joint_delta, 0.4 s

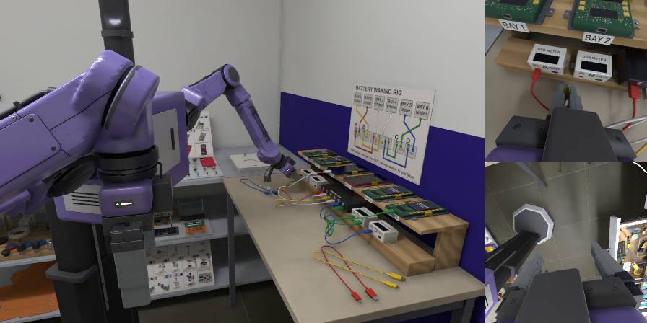R joints 135 106 75 142 -4 -159 86, 277 -359 315, 0 0 -100, 42 -91 0, 94. L joints 153 63 -35 101 -20 30 -42, 426 658 68, 60 43 -67, 49 -86 -11, 12. Torso joints 772. Base. Camera 478 -656 556, -22 93 -30, 97 22 -1

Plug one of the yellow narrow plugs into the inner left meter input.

R499500502501501499501500 L558590466487237583622488 B500500499
